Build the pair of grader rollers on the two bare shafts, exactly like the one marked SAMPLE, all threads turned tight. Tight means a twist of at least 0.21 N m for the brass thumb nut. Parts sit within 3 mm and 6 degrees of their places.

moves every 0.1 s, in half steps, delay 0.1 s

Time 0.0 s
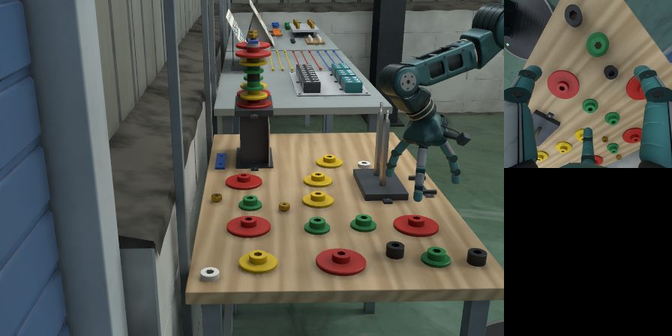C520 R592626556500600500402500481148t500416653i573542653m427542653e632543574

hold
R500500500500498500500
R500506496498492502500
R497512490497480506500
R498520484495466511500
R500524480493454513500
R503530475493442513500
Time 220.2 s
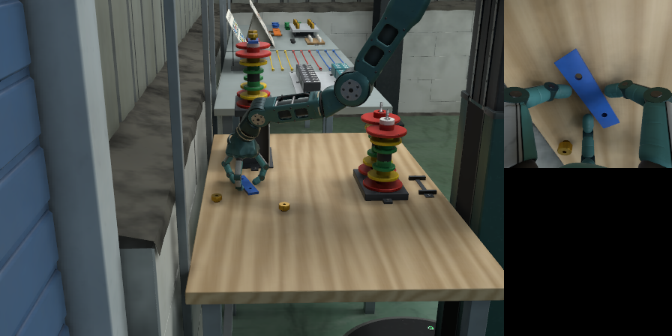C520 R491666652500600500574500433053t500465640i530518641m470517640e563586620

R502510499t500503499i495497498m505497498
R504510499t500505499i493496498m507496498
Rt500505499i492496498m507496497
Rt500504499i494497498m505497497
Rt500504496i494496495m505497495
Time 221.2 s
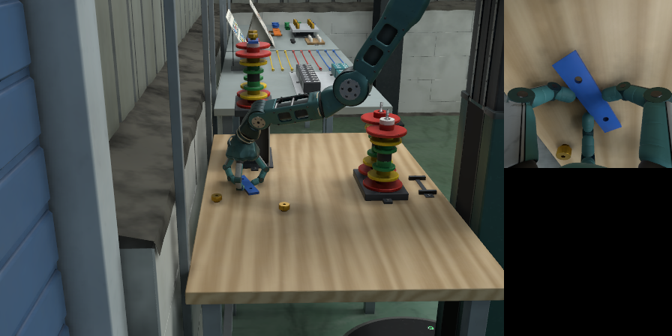C520 R491667652500600500574500433041t500471635i527515636m476514635e563586620

R500484500
R501470497
R501454497500502500500
R506424492500504500500
R508394487500506500500
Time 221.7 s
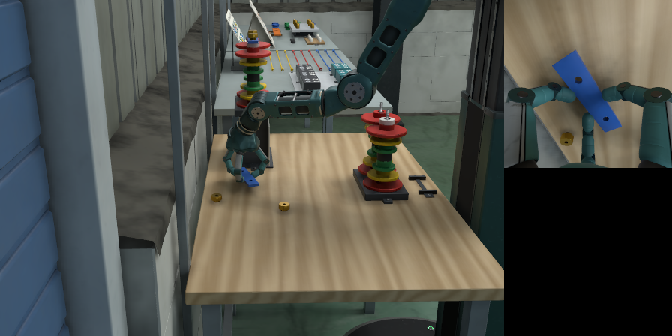C520 R492656651500600500573500432041t500471635i527515636m476514635e567588619

R512382479500506500500
R516380476499506498500
R517382474
R518382471499504498500
R524386463
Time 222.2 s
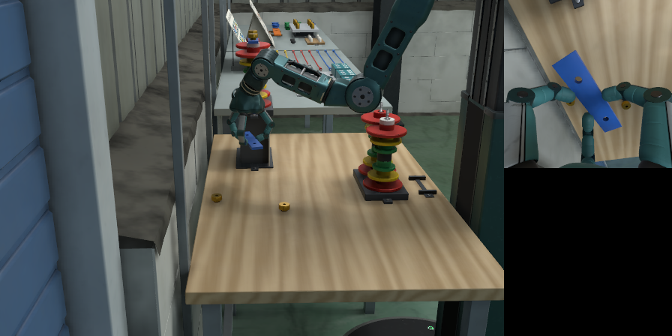C520 R496625645499600500570501429041t500471635i527515636m476514635e569589616

R532394454499500498500
R540408439499496498500
R547428429499492498500
R544458434499492496500
R534480449499494496500
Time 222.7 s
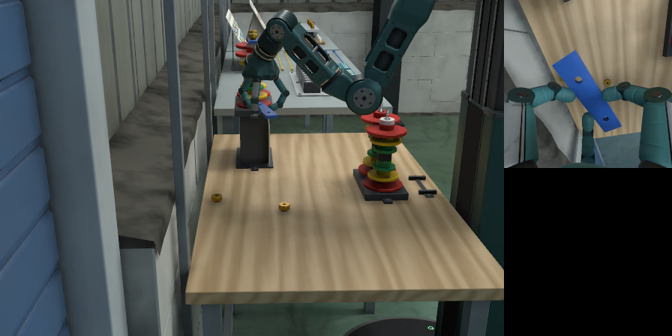C520 R505604631499600500572501431041t500471635i527515636m476514635e568589612

R518494471499496498500
hold
hold
hold
B497500498
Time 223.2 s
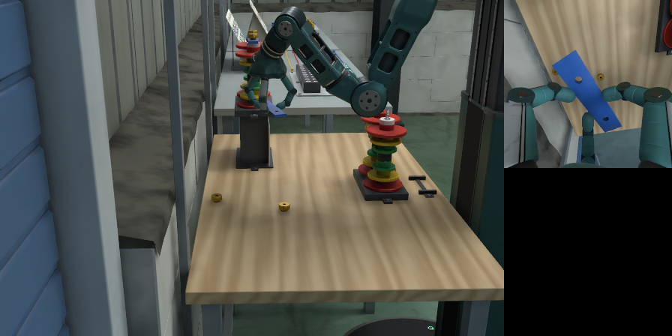C520 R509603626500600500574500433041t500471635i527515636m476514635e570590610

B489500493
B476500485
B464501477
R511494503 B453501470
B445502465
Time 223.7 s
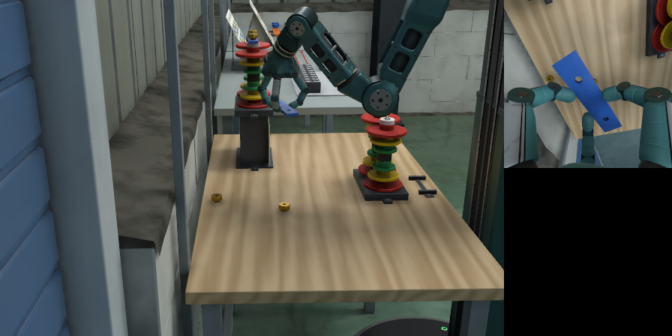C520 R524603632500600500570500428041t500471635i527515636m476514635e585590613

B439502461
B435503458
B434503459
B435502460
B440502464
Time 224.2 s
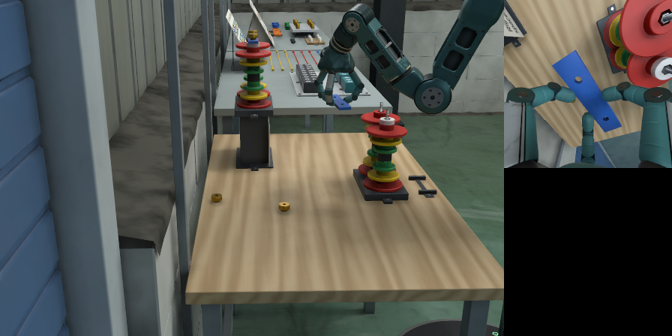C520 R563603644500600500558500419041t500471635i527515636m476514635e620590615

B447502466
B456501472
B466501480
B478501487
R493502500
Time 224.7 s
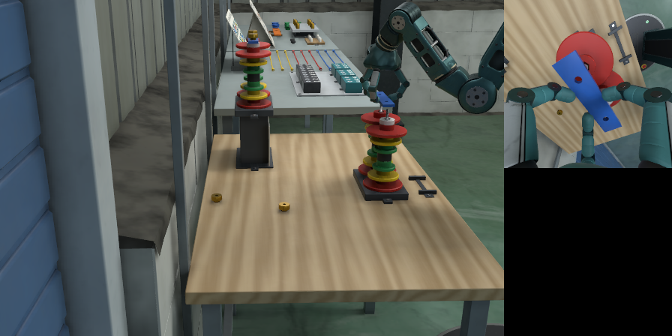C520 R588603648499600500550500414041t500471635i527515636m476514635e640590615

hold
hold
hold
hold
hold
